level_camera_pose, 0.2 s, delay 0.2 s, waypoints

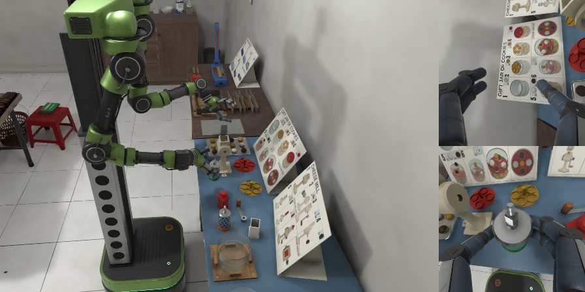R 8 1032 1278, 71 65 27, 25 12 -96, 43, tips 0 -29 144, 12 30 146, -12 32 146. L 94 915 1598, 85 15 -50, -18 98 -1, 77, tips 0 48 146, 12 -47 147, -12 -47 147. Base. Camera 1961, 2 58 81, 100 -3 0
R502758569571565527525512404043t500500500i500500500m500500500 L524729650585515450482598499077t500500500i500500500m500500500 B500500500

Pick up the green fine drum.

R503735585564556553536539415029t500532487i500472492m500470491 L526727646572490431501599487077
